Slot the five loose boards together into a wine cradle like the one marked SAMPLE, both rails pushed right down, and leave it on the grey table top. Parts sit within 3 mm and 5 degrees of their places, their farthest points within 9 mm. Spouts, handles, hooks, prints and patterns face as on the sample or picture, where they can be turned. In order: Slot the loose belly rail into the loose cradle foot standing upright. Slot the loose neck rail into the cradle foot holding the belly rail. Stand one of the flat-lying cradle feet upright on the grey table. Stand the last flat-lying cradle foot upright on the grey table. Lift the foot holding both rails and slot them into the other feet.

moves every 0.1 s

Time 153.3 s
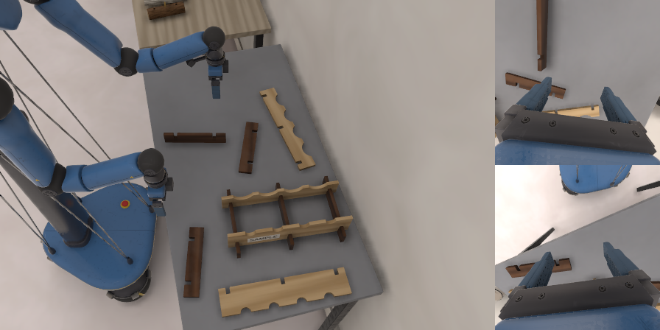C557 R435816419500600500499500600094e358779417 L475801532500600500498500600094e399766527

hold
B501500503
B504500512
B509500524
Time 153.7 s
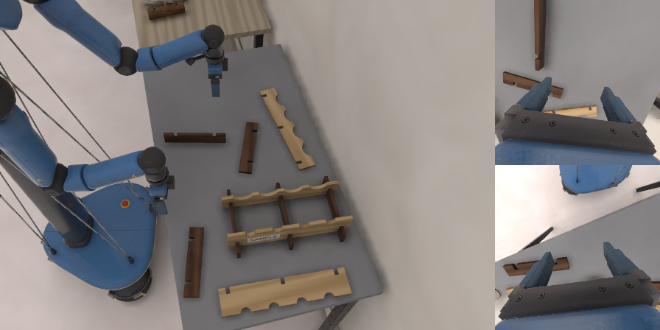C557 R436816420500600500497500600094e359779417 L474801534500600500497500600094e399766528

B514501535
B517501545
B520502554
R501500501 B523502562
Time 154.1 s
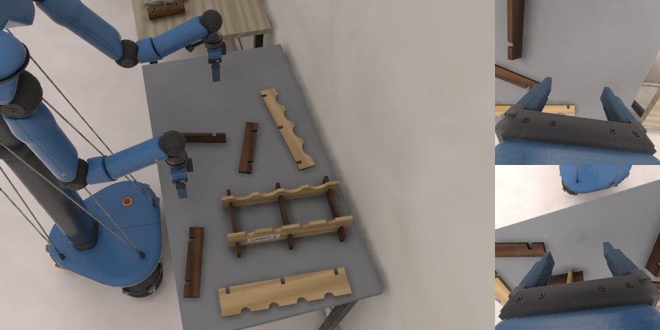C557 R451816439500600500481500598094e373779422 L471801557500600500481500598094e397766538

B526502568
B527502572
B528503575
B528503576
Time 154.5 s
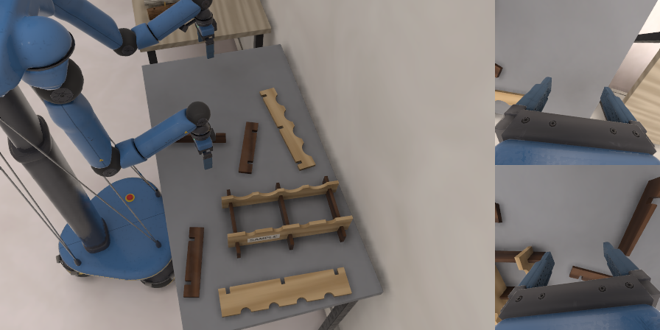C557 R467816468500600500460500592094e395779434 L460801588500600500460500591094e393766552

B528502576
B527502573
B525502569
B523502562
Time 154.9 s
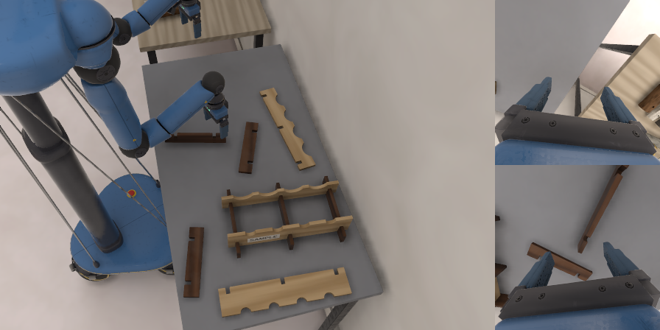C557 R476816500500600500441500580094e413779451 L443801616500600500440500580094e385766566

B520502554
B517501545
B513501536
B509500525
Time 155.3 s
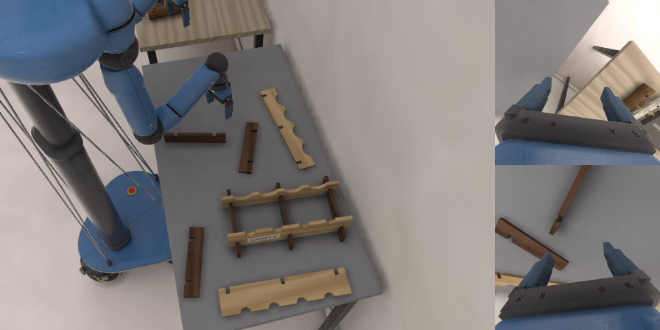C557 R478816520500600500431500572094e423779464 L430801630500600500430500572094e378766573

B505500512
hold
hold
hold
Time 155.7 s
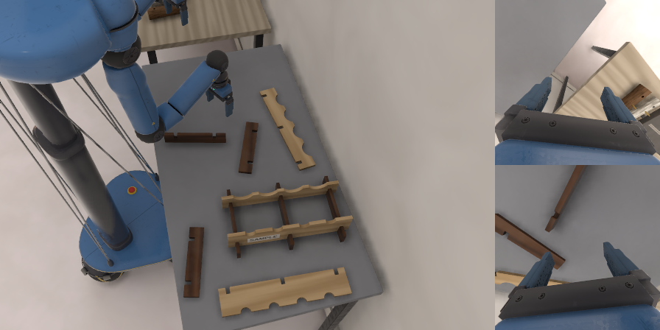C557 R478816521500600500430500571094e424779466 L429801631500600500430500571094e377766574

hold
hold
L500500501
hold
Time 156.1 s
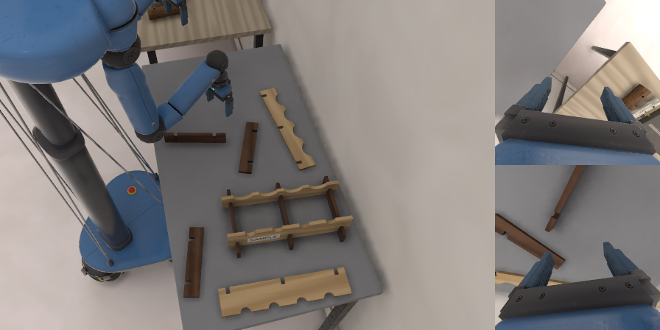C557 R478816521500600500430500571094e424779466 L429801631500600500430500571094e377766574

hold
hold
R514502497500493500480 L505498495502493500460
R528504495500486500500 L511498490503486501460
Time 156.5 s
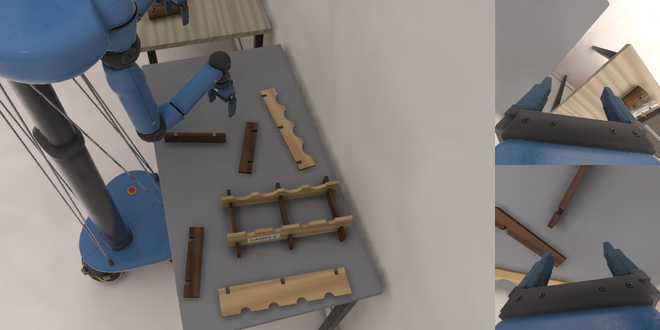C557 R482817520500600500425500566094e425779467 L430800629500600502425499566094e377766574

R535505494500483500500 L515498488503483502460
R538505494500482500500 L516497488504482501500
R538505494500482500500 L516497487504481501460
R537504494500482499500 L516497486503481500469
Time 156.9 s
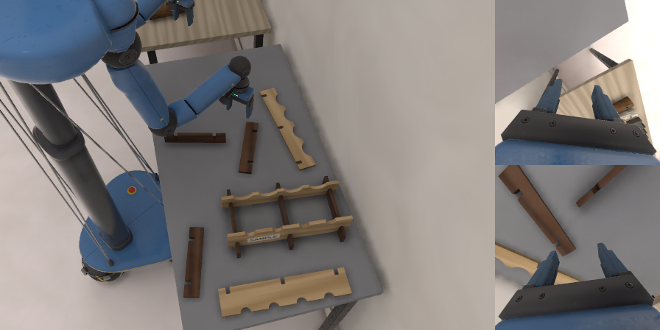C557 R498819517499600500410499543074e434778472 L437799624497600507409494542053e381766571

R537504493500482499500 L515497487503481500500
R537504493500482499500 L515497487503481499500
R537505494500482499500 L515497486502482499500
R537505494500482500500 L516497486501482498500
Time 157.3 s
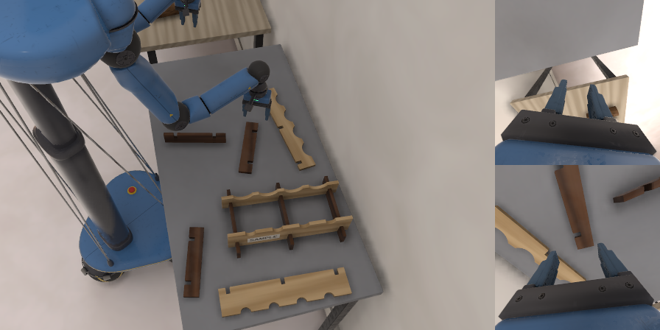C557 R513821515500600500402500520074e444775476 L443798619495599509402494518040e384765568

R537505494500482500500 L516497486501481498500
R537504494500482499500 L516497486500481498500
R537504493500482499500 L516497486499481497500
R537505493500482499500 L516497486499481497500
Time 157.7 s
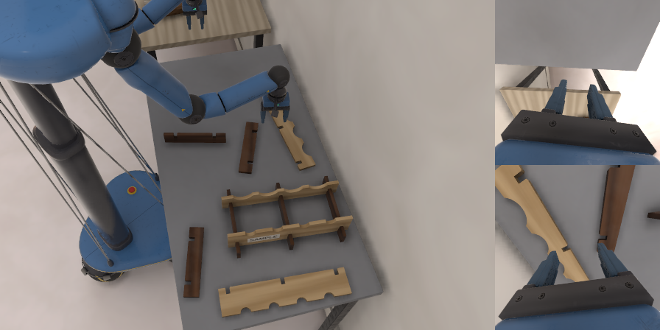C557 R532824511499600500401499488074e457770479 L451797612496600508401498485040e388763567

R537507494500482499500 L516497485498482497500
R535509494500483499500 L515497486497482497500
R526517496500487500500 L515497486496482497500
R515523498500492500500 L515497486495482497500
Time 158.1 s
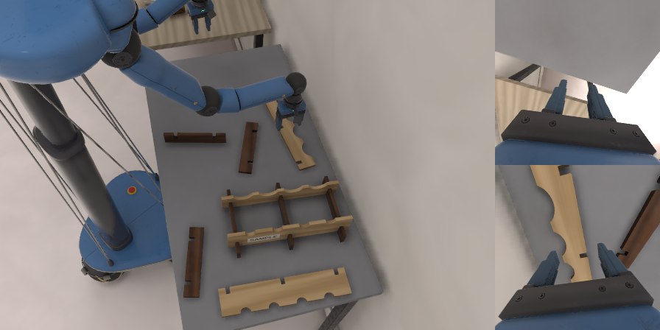C557 R545830509499600500406499466074e470762481 L458796605499600503409500458040e392761566

R506519499 L512498488495484498500
R501512500500499499500 L510498490495487499500
R499506500 L507498492496491499500
R499503500 L504499495498494499500
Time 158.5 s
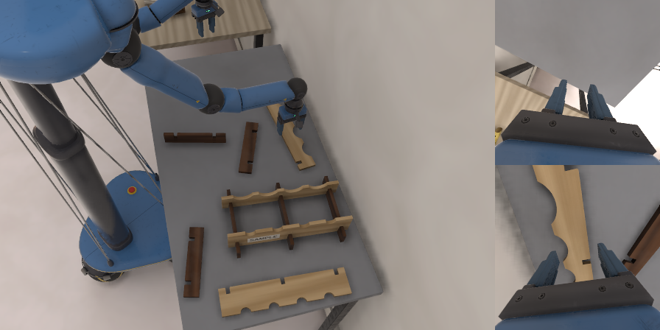C557 R546835509500600500407500464074e473760482 L462795601501600496418498442040e395759566

R499502500 L502499497499497500500
hold
R500500500
hold
hold
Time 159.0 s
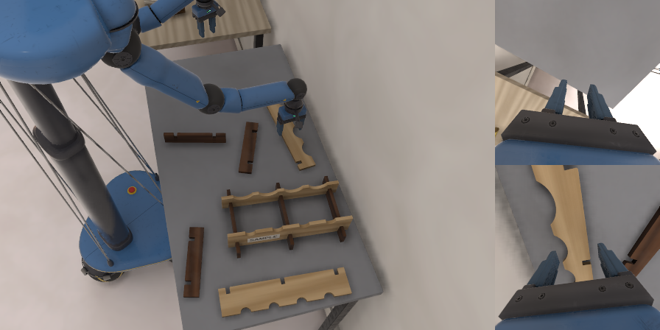C557 R546836509500600500406500465074e472760482 L463795601501600496419498441040e395759566

hold
hold
L499499500
R500499500
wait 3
R499511500
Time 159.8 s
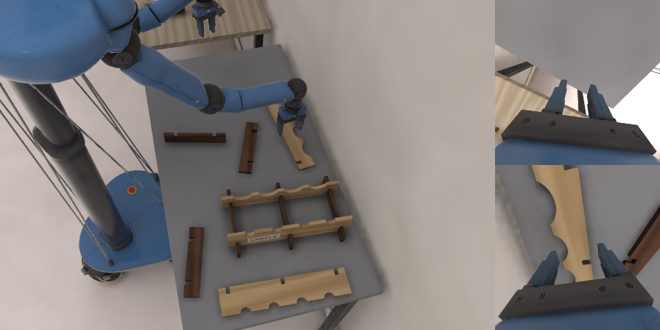C557 R546835509500600500406500465074e472760482 L462795601501600496419498441040e395759566

R499521501
R500522501
R501517500500500500463
R500510500
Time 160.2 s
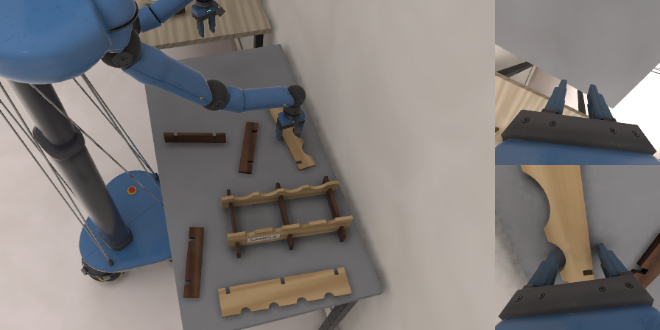C557 R546845509499600500406499465074e476757483 L463795601501600496419498441040e395759566

R500504500
hold
hold
hold
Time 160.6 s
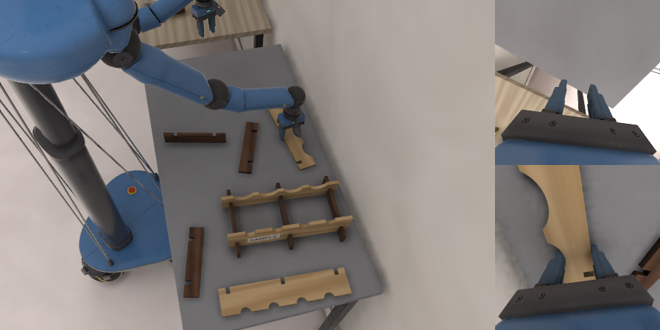C557 R546845509500600500406500465050e477757483 L462795601501600496419498441040e395759566

hold
hold
hold
R499480500500500499500 L505500494499493500500
R498461502501499498500 L511500488497486501500
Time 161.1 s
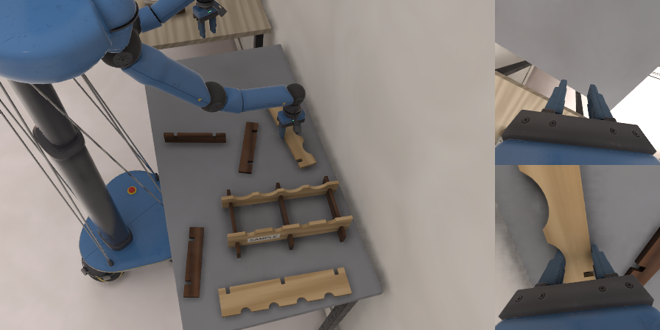C557 R546840510501600500407501464049e474759483 L464795599501600494424497435040e395759566

R493460510503494495500 L513499485496483503500
R486469517504489492500 L513499484494483504500
R482479521505487490500 L513499484493483504500
R482487523506487490500 L512500485492484505500
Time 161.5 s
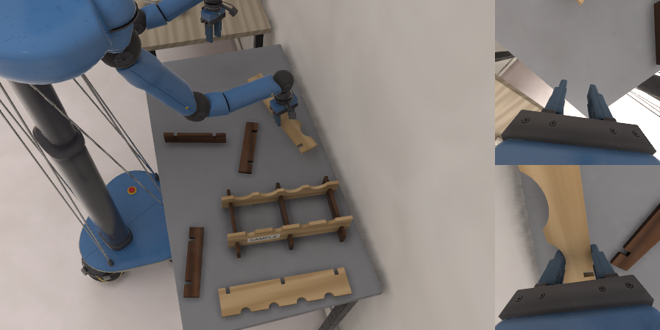C557 R541829516511599506413513452049e461768480 L470795593497599486441487420040e401754567

R482491523507486490500 L511500485491485507500
R482492522507486490500 L512499485491486508500
R482493522508487491500 L512498484491486507500
R482492523509486492500 L513498484491485506500
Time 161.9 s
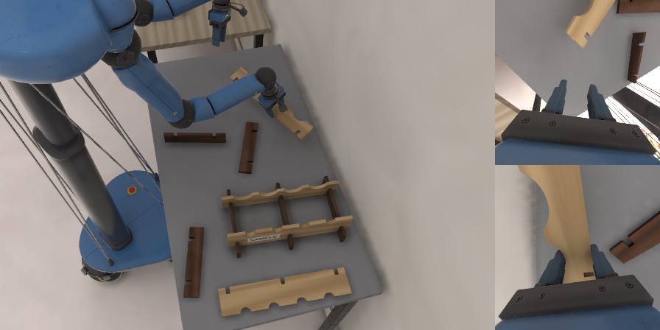C557 R533825526523595519428530438049e448774477 L475795586491595471463470412040e408746569

R481491523509486492500 L514499484491484504500
R481492523509487492500 L514499484492484503500
R481492523510487493500 L514499484492484502500
R480491523510486493500 L513498485492485501500
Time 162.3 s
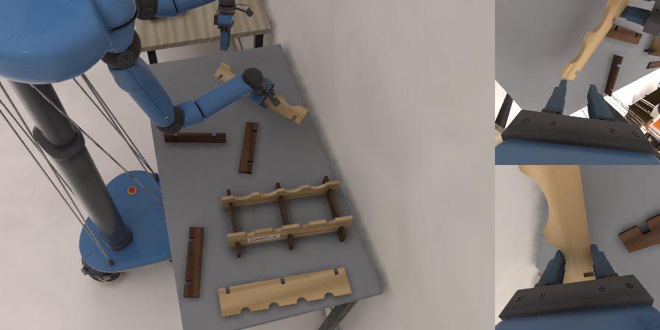C557 R523821538528587540450549429049e439777474 L482795578495590456489455411040e412740570

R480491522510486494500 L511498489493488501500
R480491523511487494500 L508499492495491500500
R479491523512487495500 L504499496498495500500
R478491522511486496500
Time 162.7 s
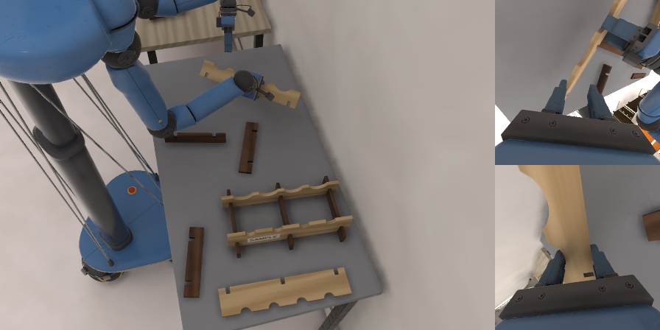C557 R515818547526578557467563429049e433778470 L485794575499587450500450413040e413739571

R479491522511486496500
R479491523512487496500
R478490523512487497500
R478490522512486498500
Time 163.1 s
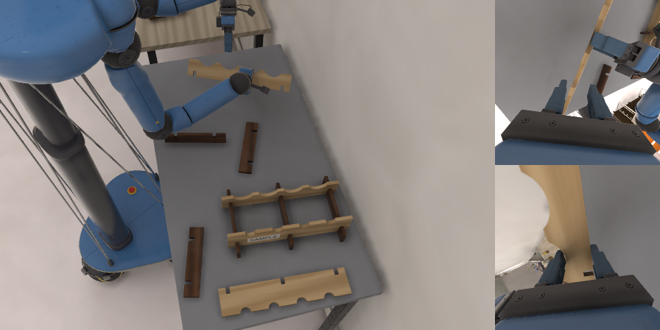C557 R505814558515564576488577437042e430779469 L485794575500587450500450413040e413739571

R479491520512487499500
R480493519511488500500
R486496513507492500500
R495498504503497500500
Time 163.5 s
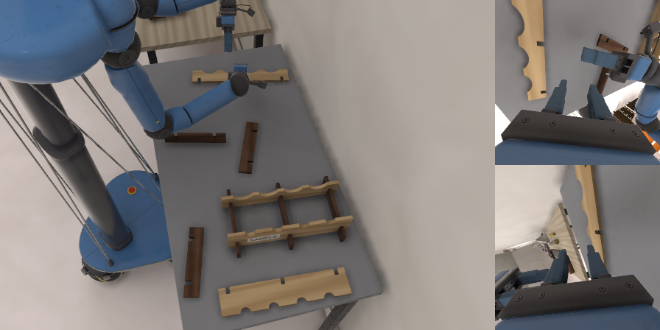C557 R498811565504553585497585447037e430779469 L485794575500587450500450413040e413739571

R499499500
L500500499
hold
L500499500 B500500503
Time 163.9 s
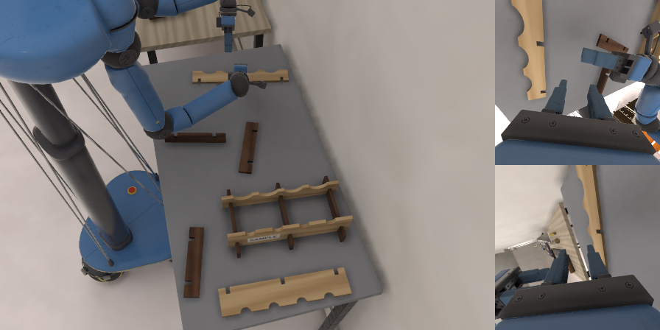C557 R498811565504553585497585447037e430779469 L485794575500587450500450413040e413739571

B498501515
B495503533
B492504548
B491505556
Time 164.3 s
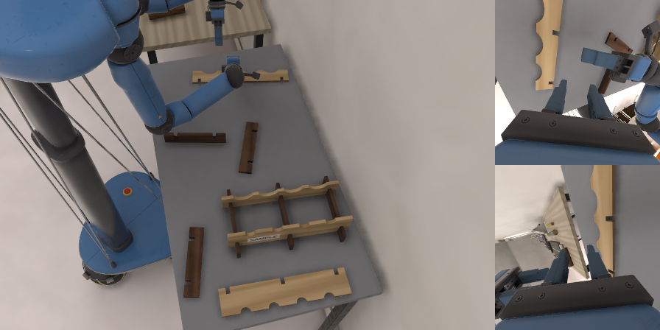C557 R489812576496553585502585447037e430779474 L475795585504587451508451413040e403739574

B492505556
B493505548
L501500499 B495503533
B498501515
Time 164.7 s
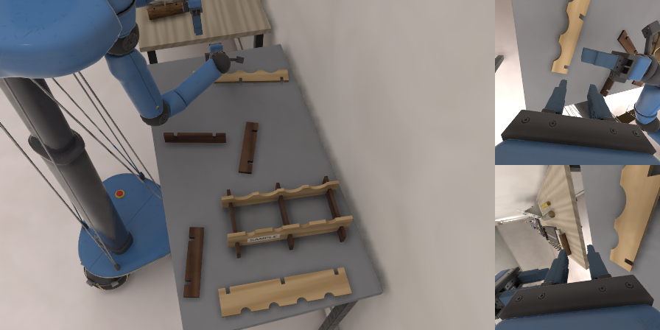C557 R469811592484553583510585448037e427779483 L454794599512587452520450416040e386739577

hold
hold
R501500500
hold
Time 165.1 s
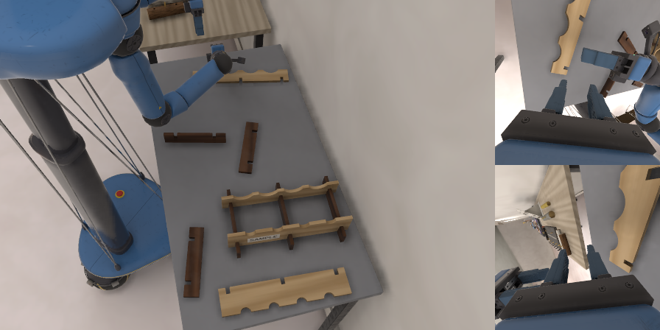C557 R471812592483553583510585448037e427779483 L456794598511587452520450416040e386739577

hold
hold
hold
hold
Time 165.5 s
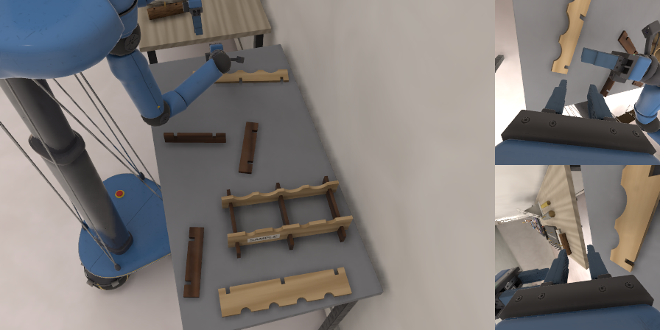C557 R470811592484553583510585448037e427779483 L454794599511587452520450416040e386739577

hold
R504504499493501499537 L494501498494497498500
R507508499486502497500 L487503495488494497500
R509508499484502497500 L484504495486493496500
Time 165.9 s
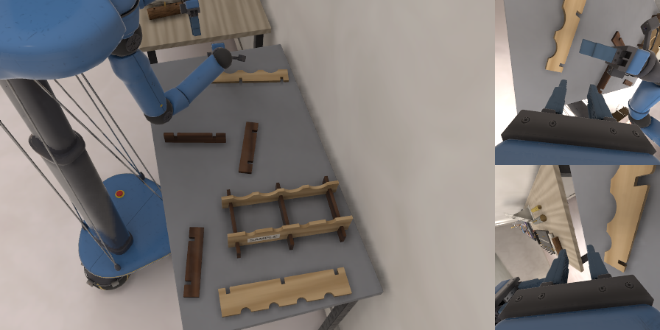C557 R472814591486564576511577437037e429778485 L452795597517580443523441423040e383742578

R509509498483503497500 L484504495485492494500
R510509498482503497500 L484504495484492494500
R510510497481502497500 L485504495485492494500
R511510496481503497500 L486503495486492494500
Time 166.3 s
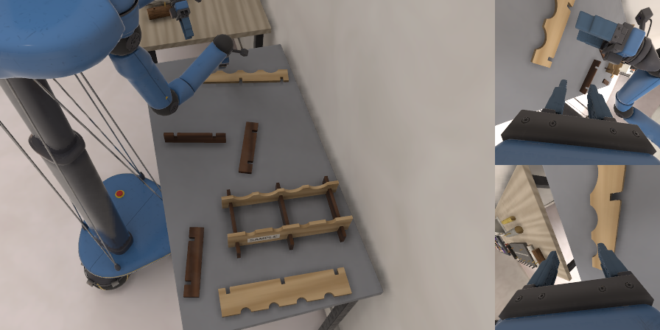C557 R476818591491580559511559420074e433776492 L445797596530566431526424440040e373750579

R511509496482503497500 L487503495487493494500
R510508496482502498500 L489502497490494495500
R509508497482502498500 L492501498493496496500
R510508497482503498500 L496500499496498498500
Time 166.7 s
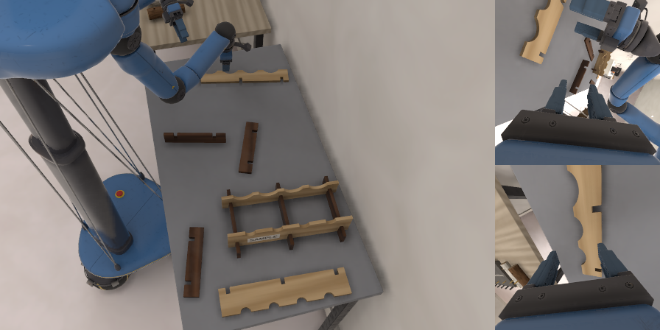C557 R481822589497595531509531405074e438772503 L440798594541551424524414455040e366755577

R510508496482503498500 L499500499
R510509496482502498500
R509511496482502499500
R506518497487502499500
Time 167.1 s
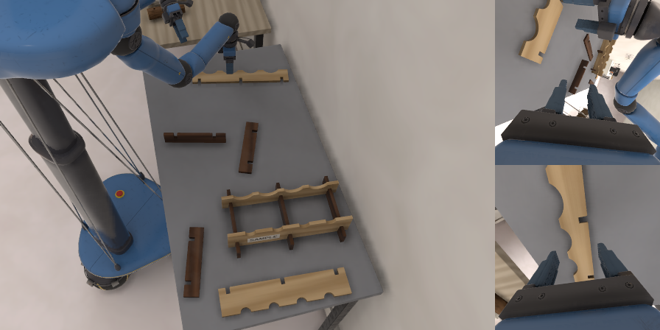C557 R486827587499600505506505400074e444766515 L440798594541550424524414456040e366755577

R504524498492501499500
R502520498
R500512499
R500507500
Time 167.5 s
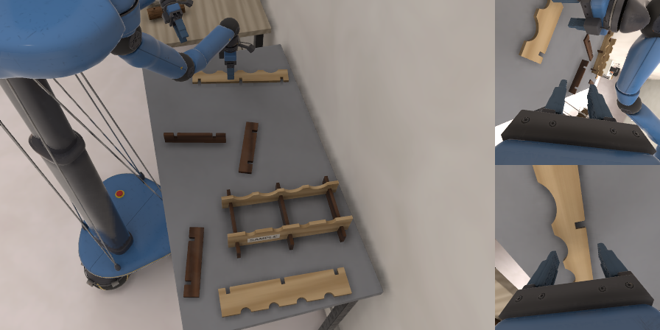C557 R486835587500600500505500400074e446763519 L440798594541550424524414456040e366755577

R500503500500500500500
R500501500
hold
hold
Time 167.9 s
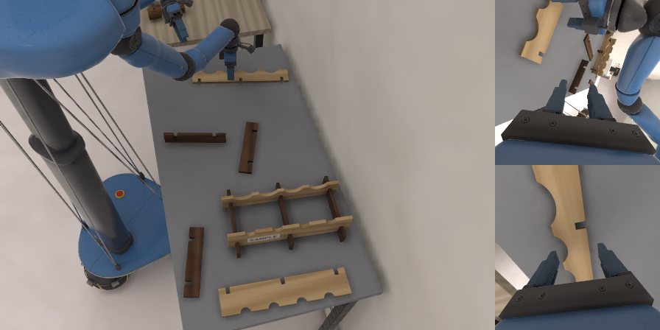C557 R486836587500600500505500400074e446762519 L440798594541550424524414456040e366755577

R499510500
R498521500500501500500
R499522500
R500517500500500500463
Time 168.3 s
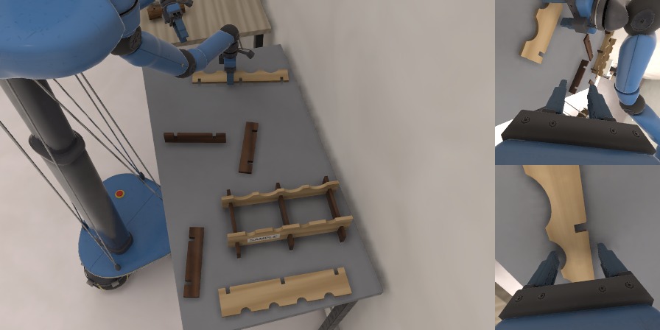C557 R486844587500600500504500400074e447761521 L440798594541550424524414456040e366755577

R500510500
R499504499
hold
R500500500
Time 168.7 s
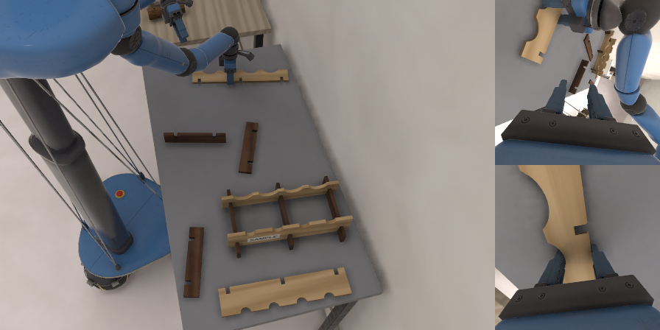C557 R486846587500600500505500400049e448760522 L440798594541550424524414456040e366755577

R500500500
hold
hold
hold
R499480500 L504505493
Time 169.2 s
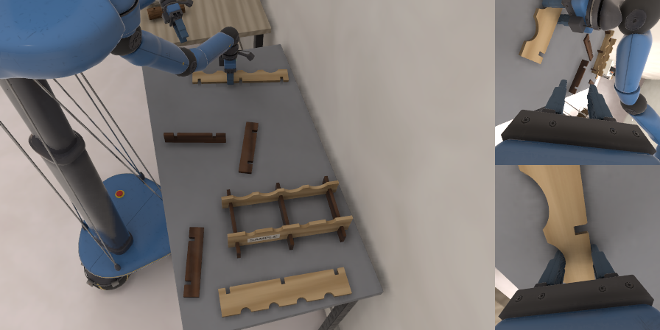C557 R486846587500600500505500400049e448760522 L440798594541550424524414456040e366755577

R497461499501499500500 L507509486
R490455496504497500500 L504506489
R480457492507494500500
R471460490510492501500 L499499499
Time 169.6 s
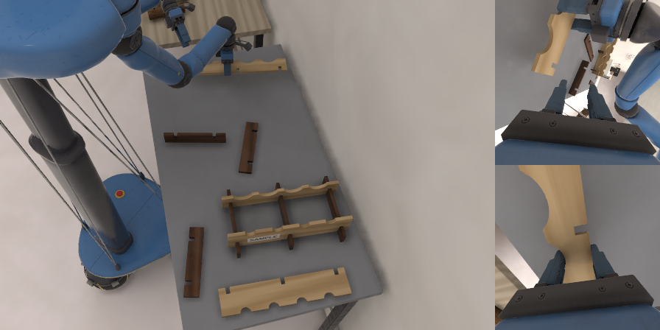C557 R481828585499600506509506401049e441767513 L442801590541550424524414456040e366757575

R464463488511490502500
R460468487512489502500
R458473486513488503500
R458480485513488504500
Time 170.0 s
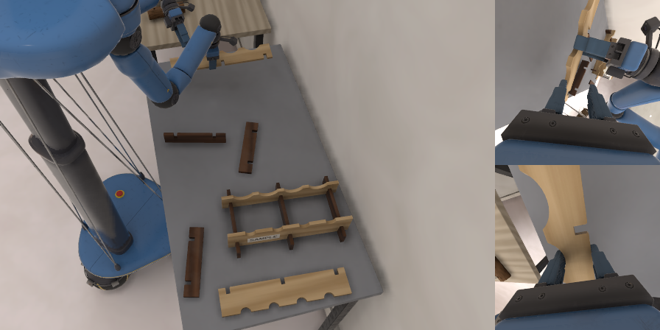C557 R464814580494597523525524406049e431775497 L442801590541550424524414456040e366757575

R457487486514488504500
R458492486513488505500
R461496486512489505500
R468498489510491505500
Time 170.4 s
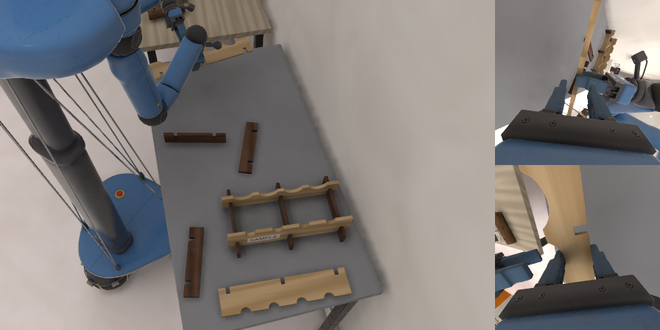C557 R446811573482590539538543418049e423779481 L442800590541550424524414456040e366757575

R476499492507494504500
R487499496504497502500
hold
R499499500
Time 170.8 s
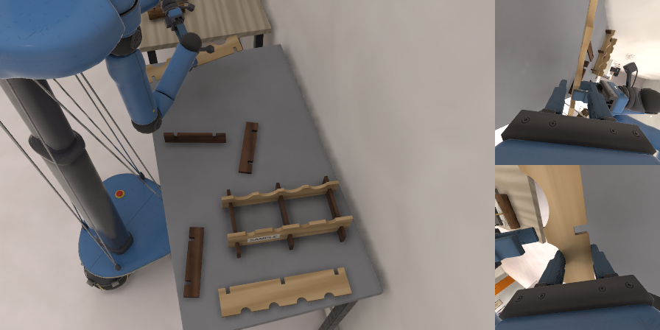C557 R440811571476587544541550424049e420779476 L442800590541550424524414456040e366757575

hold
R500499499
B498498494
B494493482
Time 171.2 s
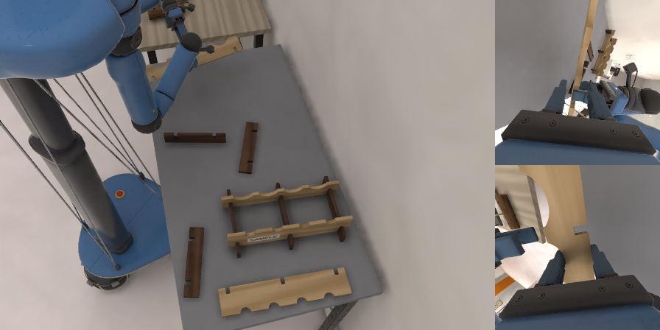C557 R440811571476587544540550423049e420779475 L443801590541550424524414456040e367757575

B489486468
L502499496500500500500 B484480455
B480476443
B477473435
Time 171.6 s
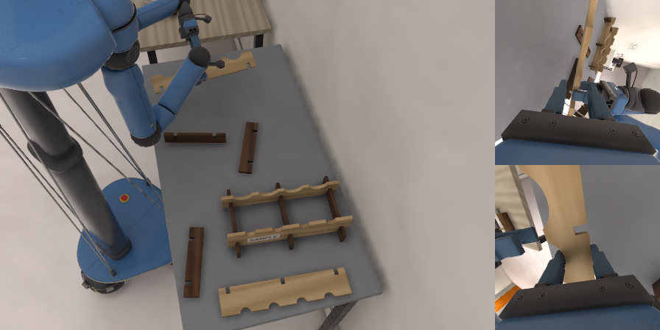C557 R451811555481587546532549419049e421779458 L456801573533550420519413454040e382757564

B476472431
B475472430
B476473431
B478474436
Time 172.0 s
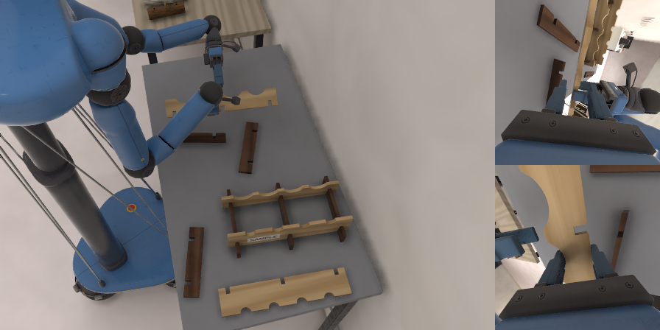C557 R469811517491587549514550415049e419779430 L478801534515550415509413451040e403757542

B481477444
B484482455
B489487468
B494493482
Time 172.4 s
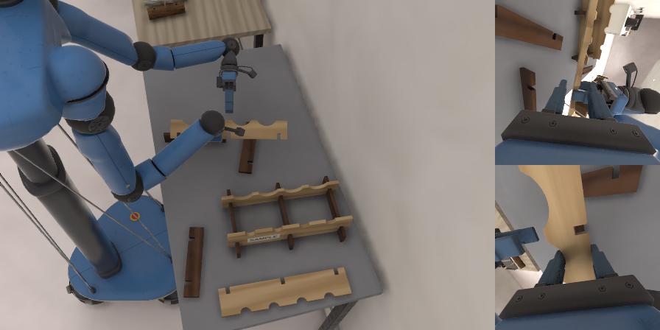C557 R476810485500586550499550414049e413779411 L488800500500550414500414450040e414757525

hold
hold
hold
hold
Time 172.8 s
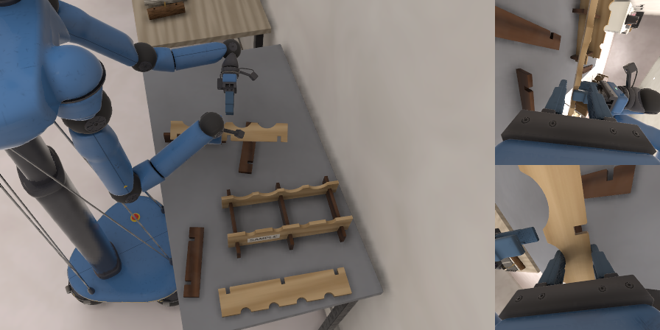C557 R476810485501587550499550413049e413779411 L488801500499550413500413450040e414757524

hold
hold
hold
hold
